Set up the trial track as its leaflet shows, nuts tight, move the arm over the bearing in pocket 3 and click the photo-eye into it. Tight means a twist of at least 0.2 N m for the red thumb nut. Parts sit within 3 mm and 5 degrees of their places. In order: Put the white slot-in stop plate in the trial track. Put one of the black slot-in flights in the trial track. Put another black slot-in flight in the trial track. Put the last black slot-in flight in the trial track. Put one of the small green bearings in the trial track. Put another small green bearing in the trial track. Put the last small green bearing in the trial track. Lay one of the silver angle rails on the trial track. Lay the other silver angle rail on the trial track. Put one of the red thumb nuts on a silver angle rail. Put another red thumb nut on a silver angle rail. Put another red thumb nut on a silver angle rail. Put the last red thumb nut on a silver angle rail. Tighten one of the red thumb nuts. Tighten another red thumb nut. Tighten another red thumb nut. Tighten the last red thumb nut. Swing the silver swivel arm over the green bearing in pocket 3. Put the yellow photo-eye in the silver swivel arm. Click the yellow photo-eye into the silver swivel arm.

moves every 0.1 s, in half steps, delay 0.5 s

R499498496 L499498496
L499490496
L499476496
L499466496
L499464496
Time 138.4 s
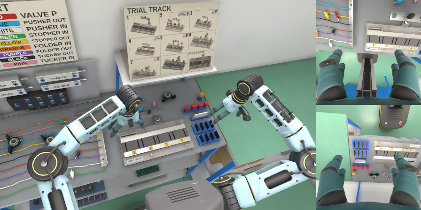C557 R604695363500600500408500462112t519434631i519566631m481566631r481434631e646652299 L501710348500600500593500538112t519566631i519434631m481434631r481566631e449667293

L499472496
L499482498
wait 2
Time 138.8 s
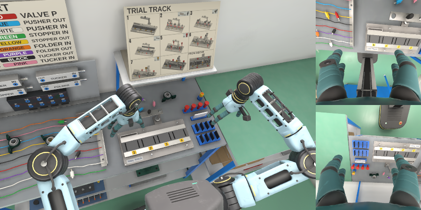C557 R604695363500600500407500462112t519434631i519566631m481566631r481434631e646652299 L501707348500600500592500538112t519566631i519434631m481434631r481566631e449666292

hold
hold
hold
hold
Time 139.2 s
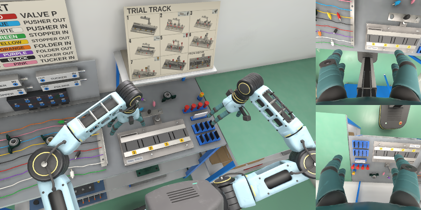C557 R604695363500600500407500462112t519434631i519566631m481566631r481434631e646652299 L501703348500600500592500538112t519566631i519434631m481434631r481566631e450664292

L498498494
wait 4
R499494496 L497494497
R499480496e499482503 L497480497e500482500
R499460496e499462503 L499460496e500464500
R499442496e499446503 L499444496e502446499
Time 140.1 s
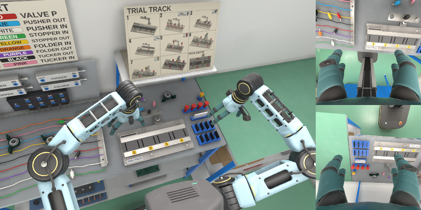C557 R604695363500600500407500462112t519434631i519566631m481566631r481434631e646652299 L501703347500600500592500538112t519566631i519434631m481434631r481566631e450664292

R499434496e497440503 L498436494e503440501
R499436496e497440503 L499438496e503442501
R499448496e501444502 L499448496e501446502
R499466496e501460502 L499466498e501462502
hold
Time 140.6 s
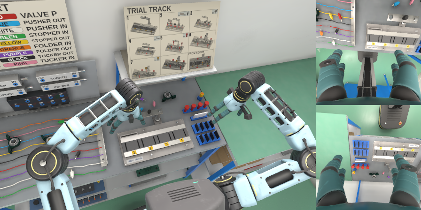C557 R604689363500600500407500462112t519434631i519566631m481566631r481434631e646647299 L501697347500600500592500538112t519566631i519434631m481434631r481566631e450659292

hold
hold
hold
B501498499
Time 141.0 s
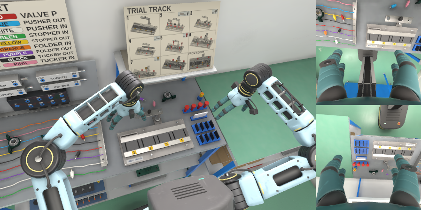C557 R604681363500600500407500462112t519434631i519566631m481566631r481434631e646638299 L501690347500600500592500538112t519566631i519434631m481434631r481566631e450651292

B507489496
B515476491
R506504506 B522464487
B527457484
B529454483
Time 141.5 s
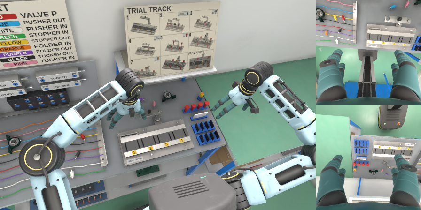C557 R604681363500600500407500462112t519434631i519566631m481566631r481434631e646637299 L501689347500600500592500538112t519566631i519434631m481434631r481566631e450650292

B527457484
B521465487
B514477492
hold
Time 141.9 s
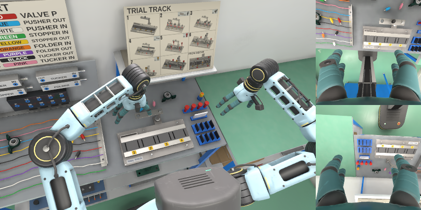C557 R614680371500600500406500465112t519434631i519566631m481566631r481434631e657637309 L511689358500600500594500535112t519566631i519434631m481434631r481566631e462650309

hold
hold
hold
hold
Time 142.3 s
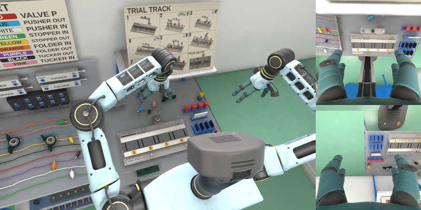C557 R634681386499600499405499469112t519434631i519566631m481566631r481434631e670637318 L530689378499600499595501531112t519566631i519434631m481434631r481566631e474650325

L508502504
hold
hold
hold
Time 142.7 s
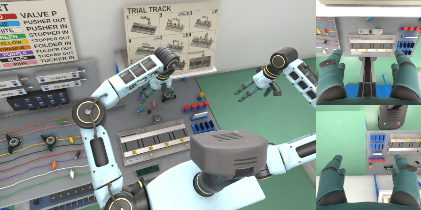C557 R632680384500600500405500469112t519434631i519566631m481566631r481434631e670637318 L528689376500600500595500531112t519566631i519434631m481434631r481566631e474650326

hold
hold
hold
Rt500507500i500493500m500493500r500507500 L497464497500498500500t500493500i500507500m500507500r500493500
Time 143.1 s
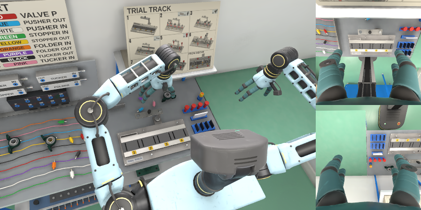C557 R634681385500600500405499469112t519434631i519566631m481566631r481434631e670637319 L530689377500600500595500531112t519566631i519434631m481434631r481566631e474650326

Rt500512500i500488500m500488500r500512500 L485430494500494500500t500488500i500512500m500512500r500488500e509460489
Rt500511500i500489500m500489500r500511500 L460406486500484500500t500489500i500512500m500512500r500488500e497440473
Rt500511499i500489499m500489499r500511499 L430410481499470503500t500489500i500511500m500511500r500489500e482432458
Rt500511500i500489500m500489500r500511500 L401446474497456505500t500489500i500511500m500511500r500489500e454452450
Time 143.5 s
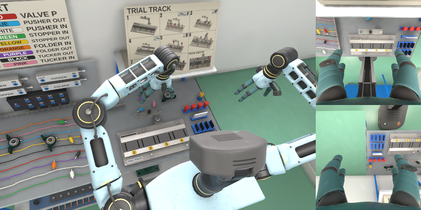C557 R634681385500600500405500469112t519434631i519566631m481566631r481434631e670637319 L529689377500600500595500531112t519566631i519434631m481434631r481566631e474650326

Rt500511500i500489500m500489500r500511500 L381490472497446505500t500489500i500511500m500511500r500489500e430480447
Rt500512500i500488500m500488500r500512500 L372532471497444505500t500498500i500500499m500500499r500499500e416506450
Rt500512500i500489500m500489500r500511500 L370556470498442507500t500492500i500513500m500513500r500487500
Rt500512500i500489500m500489500r500511500 L370570470496442508500t500496500i500504500m500504500r500496500
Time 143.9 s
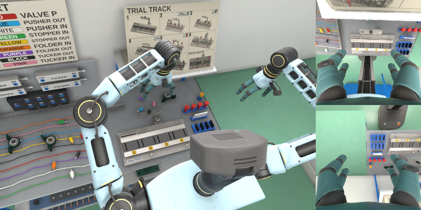C557 R634681385500600500405500469092t519446631i519555632m481555632r481445632e670637319 L526679376500600500593500536092t519554631i519446631m481446631r481554631e474642322

Rt500512500i500488500m500488500r500512500 L372574469496442508500i500505500m500505500
Rt500512500i500488500m500488500r500512500 L374574468498444507500t500492499i500511499m500511499r500489499
Rt500512500i500488500m500488500r500512500 L375574468499444509500t500500499i500500499m500500499r500500499
Rt500506500i500487500m500487500r500513500 L374574468499444509500t500502500i500498500m500498500
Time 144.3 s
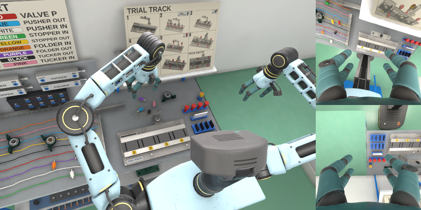C557 R634680385500600500405500469064t519461631i519541631m481541631r481459631e670637319 L508677372498600498580503560074t519544631i519454631m481454631r481546632e461641314

Rt500506500i500494500m500494500r500506500 L374576470499444509500
Ri500494500m500494500r500506500 L374576470499444509500r500502500e457532447
Rt500504499i500495498m500495498r500505498 L374576470501444508500
Rt500508497i500487495m500487495r500513495 L374574470501444510500
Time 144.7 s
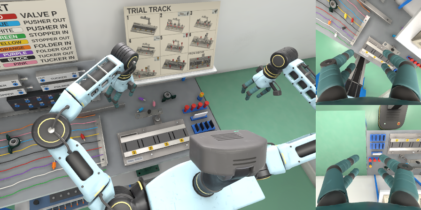C557 R634681385499600500405499469036t519476631i519528632m481528632r481472632e671637319 L488689368495600496556506582056t519536631i519464631m481464631r481536631e449646304

Rt500501500i500499500m500499500r500501500 L376574470501444510500
Rt500498501i500502501m500502501r500498501 L374576470502444512500
L374576470502444512500
L374576470502444512500
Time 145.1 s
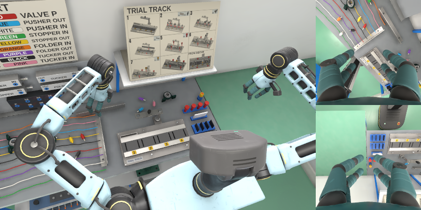C557 R634680385500600500405500469019t519483631i519518631m481518631r481482631e671637319 L467701363493599493528509596063t519540631i519460631m481460631r481540631e441652295

L374576470504444511500
L377576472504446511500
L380578470504448513500
L388584474504452513500
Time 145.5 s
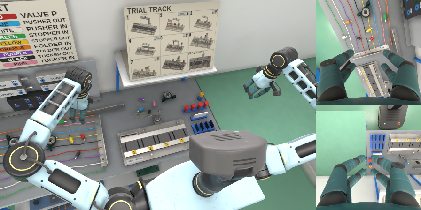C557 R634680385500600500405500469013t519485631i519515630m481515630r481485630e671637319 L447714359490599491496509600063t519540631i519460631m481460631r481540631e437658288

L399592477504456511500
L415600480503462509500
L431606483503470509500
L448610488504478507500
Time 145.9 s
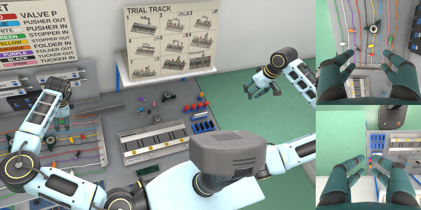C557 R633680385500600500405500469016t519484631i519516631m481516631r481484631e671637319 L425728354488599488462506592063t519540631i519460631m481460631r481540631e434663284

L463610491504484507500
L477602495504490505500
L489588497503494503500
L496560499
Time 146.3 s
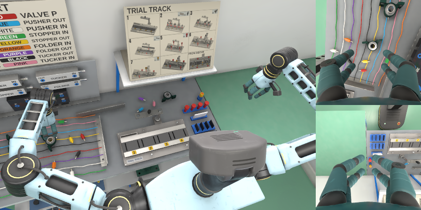C557 R633680385500600500405500469016t519484631i519516631m481516631r481484631e670637319 L411741350486598486444503583063t519540631i519460631m481460631r481540631e435669286

hold
hold
hold
hold
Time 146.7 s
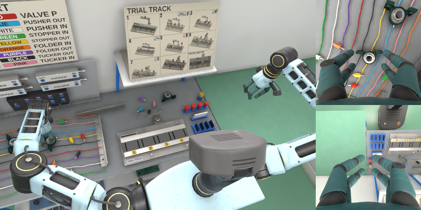C557 R633680385500600500405500469016t519484631i519516631m481516631r481484631e670637319 L405760349484598486436501577063t519540631i519460631m481460631r481540631e436676290

hold
hold
hold
R501498496 L504498501
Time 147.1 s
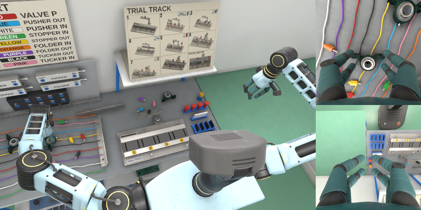C557 R633680385500600500405500469016t519484631i519516631m481516631r481484631e670637319 L405764349484598487436500576063t519540631i519460631m481460631r481540631e437678291

hold
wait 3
R501502497
R504508501503498501500
R507520508505492503500
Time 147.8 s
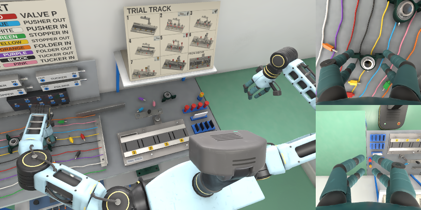C557 R633680385500600500405500469016t519484631i519516631m481516631r481484631e670637319 L405764349484598487436500577063t519540631i519460631m481460631r481540631e437678291

R508538516508486504500e508518504
R509560527512478504500e510524505 Le503496508
R507580534516468505500e514532504
R501598540521458506500e519544506
R492616545527446506500
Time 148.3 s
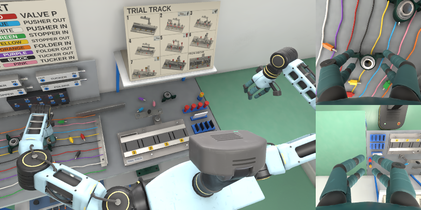C557 R634681385499600500405500468016t519484631i519516631m481516631r481484631e671638318 L405764350484598487436500577063t519540631i519460631m481460631r481540631e437678291

R475632544532434506500
R453644541538422506500e520574516
R422652532542408507500e518582522
R388652531554400510500e513590527
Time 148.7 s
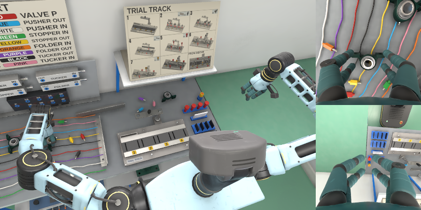C557 R635691390496600506410499456016t519484631i519516631m481516631r481484631e673643319 L405764350484598487436500577063t519540631i519460631m481460631r481540631e437677292

R367634544570414513500e505588534
R366598566580444526500
R372554578582474542500
R377520566573486562500
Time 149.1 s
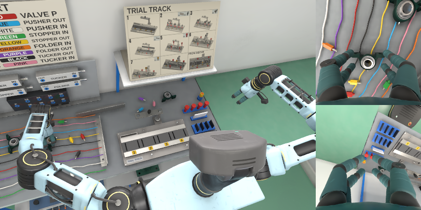C557 R630712398488597520431506428016t519484631i519516631m481516631r481484631e677654322 L405764350484598487436500577063t519540631i519460631m481460631r481540631e437677292

R370496528563476576500
R359470482560450573500
R352432435572414552500
R360392401604384520500
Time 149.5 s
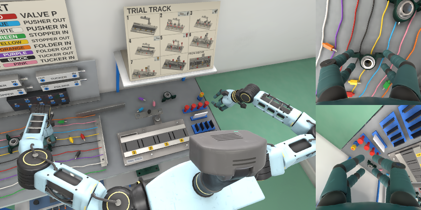C557 R611732407467584544464532412016t519484631i519516631m481516631r481484631e677668327 L405764350484598487436500577063t519540631i519460631m481460631r481540631e437677292

R376372368640364489500
R406384344666356468500
R447422334678354458500
R489470341676356452500
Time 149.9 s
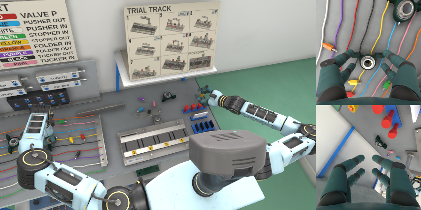C557 R589731413434546560462548421016t519484631i519516631m481516631r481484631e675676331 L405764350484598487436500577063t519540631i519460631m481460631r481540631e437677292

R531516365665360445500
R568548401651368439500
R599564442634376434500
R620564481618388429500
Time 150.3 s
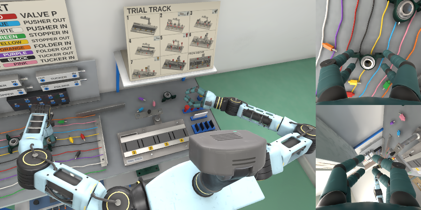C557 R568709389403519514516597482016t519484631i519516631m481516631r481484631e675675331 L405764350484598487436500577063t519540631i519460631m481460631r481540631e437677292

R633554513600400427500
R633540534585414425500
R627526540568428427500
R614514540553444430500
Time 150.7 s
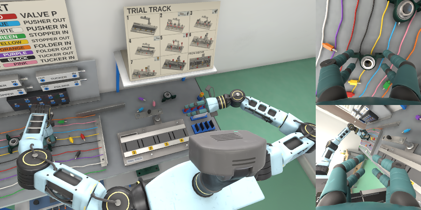C557 R575715370419554476520563575016t519484631i519516631m481516631r481484631e675673331 L405764349484598487436500577063t519540631i519460631m481460631r481540631e437677292

R597506533540458436500e496506512
R578500527530470446500e494508515
R559498520522480457500e494508515
R540496514515488468500e496508512
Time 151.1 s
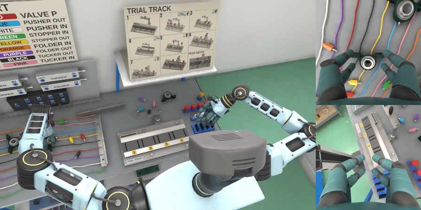C557 R593723372454587481493518598016t519484631i519516631m481516631r481484631e675671331 L405764350484598487436500577063t519540631i519460631m481460631r481540631e437677292

R525496506508492480500e497506511
R513498502505496490500e498504507
Re499502504
R502498499501500497500e499502504
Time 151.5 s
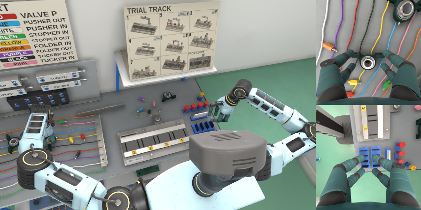C557 R610725378491600496472501596016t519484631i519516631m481516631r481484631e675672332 L405764350484598487436500577063t519540631i519460631m481460631r481540631e437677292

Re499502504
hold
R500502500
R497522511
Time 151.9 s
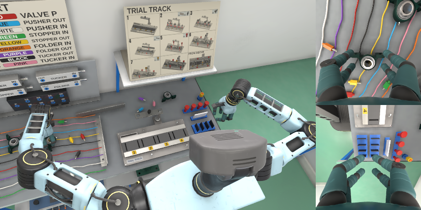C557 R613724380499600500469500595016t519484631i519516631m481516631r481484631e674672333 L405764350484598487436500577063t519540631i519460631m481460631r481540631e437677292

R492544528
R486570547
R482588559
R480600566
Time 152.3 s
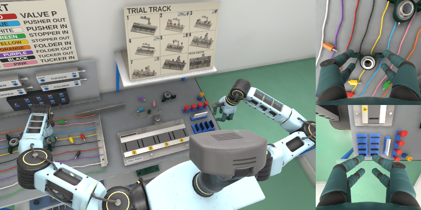C557 R613724380500600500469500595016t519484631i519516631m481516631r481484631e674672333 L405764350484598487436500577063t519540631i519460631m481460631r481540631e437676292

R478602568
R478602566
R479598564
R482586554
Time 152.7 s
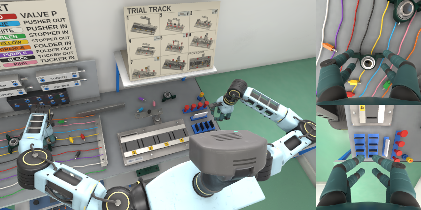C557 R612731385500600499469501595016t519484631i519516631m481516631r481484631e671678338 L405764349484598487436500577063t519540631i519460631m481460631r481540631e437676292

R485570545
R491546528
hold
hold
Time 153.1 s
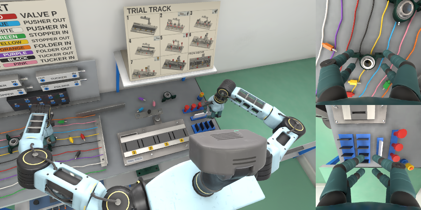C557 R608748396500600498469502595016t519484631i519516631m481516631r481484631e664688345 L405764350484598487436500577063t519540631i519460631m481460631r481540631e437676292

hold
hold
hold
R501502502
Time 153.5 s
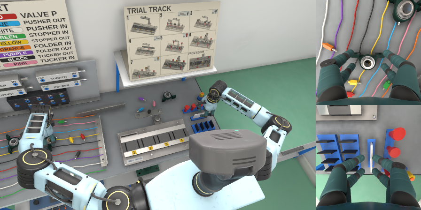C557 R606759403500600499469501595016t519484631i519516631m481516631r481484631e659693349 L405764350484598487436500577063t519540631i519460631m481460631r481540631e437676292

R499504504502502499500
R499506504
R501508502
R502514499
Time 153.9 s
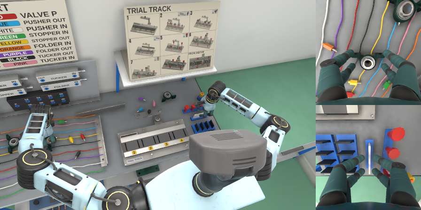C557 R606759403500600500469500595016t519484631i519516631m481516631r481484631e658693349 L405764350484598487436500577063t519540631i519460631m481460631r481540631e437676292

R501520497
R501524497
R501524497
R499518498
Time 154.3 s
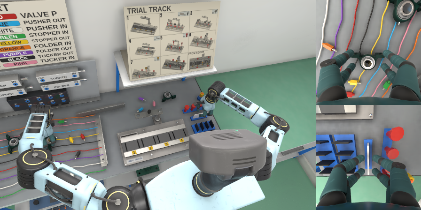C557 R605760404500600500469500595016t519484631i519516631m481516631r481484631e658694349 L405764350484598487436500577063t519540631i519460631m481460631r481540631e437676292

R499510498
hold
hold
hold
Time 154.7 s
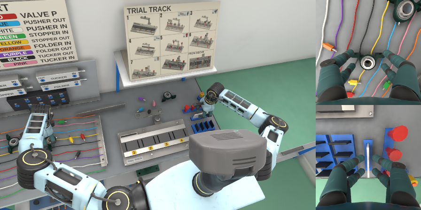C557 R606764404501600500470500595016t519484631i519516631m481516631r481484631e657695349 L405764350484598487436500577063t519540631i519460631m481460631r481540631e437676292

Rt500505500i500496500m500496500r500504500
hold
Rt500505500i500496500m500496500r500504500
Rt500505500i500496500m500496500r500504500
Rt500505500i500496500m500496500r500504500
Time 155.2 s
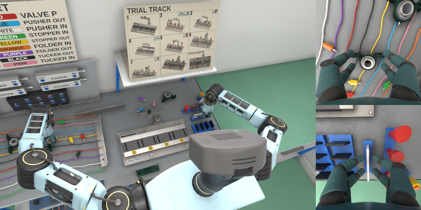C557 R605765404500600500469500595016t519484631i519516631m481516631r481484631e657695349 L405764350484598487436500577063t519540631i519460631m481460631r481540631e437676292

Rt500505500i500496500m500496500r500504500
Rt500500499i500501500m500501500r500504500
Rt500500499i500501500m500501500r500504500
Rt500502499i500499500m500499500r500501500
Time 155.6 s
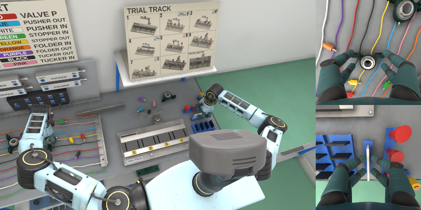C557 R605765404500600500469500595005t519490631i519512631m481512631r481488631e657695349 L405764350484598487436500577063t519540631i519460631m481460631r481540631e437676292

Rt500512495i500483492m500483492r500515492
Rt500522488i500468481m500468481r500528481
Rt500527482i500461470m500461470r500537470
R502496499i500462471m500462471r500536471
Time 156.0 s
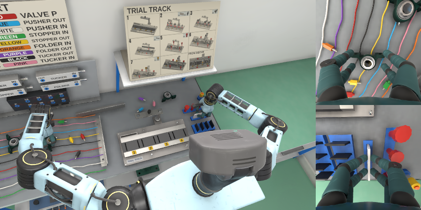C557 R605765404500600500469500595004t519492631i519512631m481512631r481492631e657695349 L405764350484598487436500577063t519540631i519460631m481460631r481540631e437676292

R502486499r500535472
R497472497
R478450491
R454434482
R420438470
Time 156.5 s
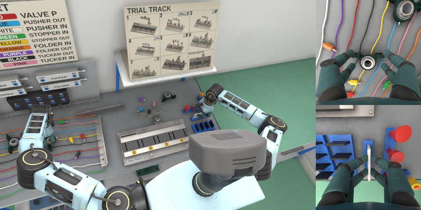C557 R605765404500600500469500595000t519495630i519509631m481509630r481494630e657695349 L405764350484598487436500577063t519540631i519460631m481460631r481540631e437676292

R391454458
R372470450
R364476446
R362478447
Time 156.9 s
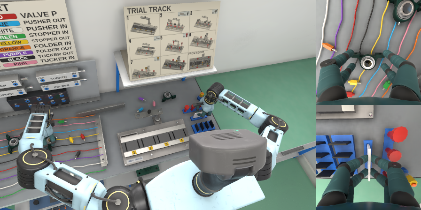C557 R603759403500600501469499595000t519495630i519509631m481509630r481494630e657694350 L405764350484598487436500577063t519540631i519460631m481460631r481540631e437676292

R362478447
R362478447501498502500
R362478447
R362478447
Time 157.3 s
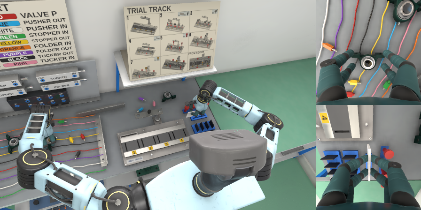C557 R584753396501600501469500595000t519495630i519509631m481509630r481494630e649697355 L405764350484598487436500577063t519540631i519460631m481460631r481540631e437676292

R362478447
R362480447
R362478445
R364478446
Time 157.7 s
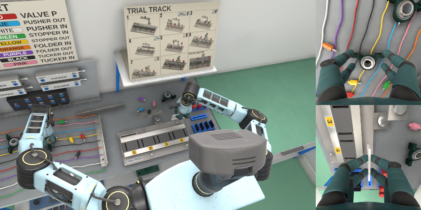C557 R564750389501600500469500595000t519495630i519509631m481509630r481494630e633701361 L405764350484598487436500577063t519540631i519460631m481460631r481540631e437676292

R364480446e368492489
R367488447e370490478
R371502448e374490468
R388530455
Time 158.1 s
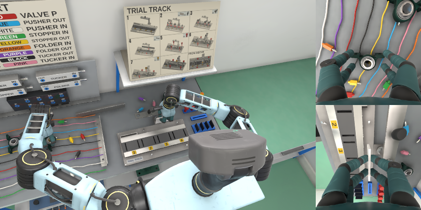C557 R542747381501600500469500595000t519495630i519509631m481509630r481494630e613701364 L405764350484598487436500577063t519540631i519460631m481460631r481540631e437676292

R410558465
R442576477
R468578487
R489556493
